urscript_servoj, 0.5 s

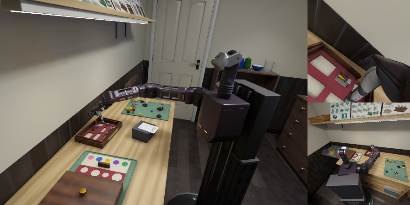R joints 85 42 -93 54 60 -57 54, 669 -363 75, 1 -2 -100, 86 -51 2, 81, tips 13 -11 103, 20 89 104, 5 90 105, -8 34 55, -18 33 50. Torso joints 651. Base. Camera 583 670 669, -25 -88 -41, -97 23 8
servoj([1.4791, 0.7306, -1.6277, 0.9459, 1.0489, -0.9928, 0.9445])
rq_move(0)
set_thumb([0.013, -0.011, 0.103])
set_index([0.020, 0.089, 0.104])
set_middle([0.005, 0.090, 0.105])
set_ring([-0.008, 0.034, 0.055])
set_little([-0.018, 0.033, 0.050])
set_torso([0.651])
set_base([0.000, 0.000, 0.0000])

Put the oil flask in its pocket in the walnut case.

servoj([1.4777, 0.8964, -1.6335, 1.1459, 0.9507, -1.1095, 1.1900])
rq_move(86)
set_thumb([0.013, 0.009, 0.104])
set_index([0.020, 0.073, 0.106])
set_middle([0.005, 0.072, 0.105])
set_ring([-0.008, 0.034, 0.054])
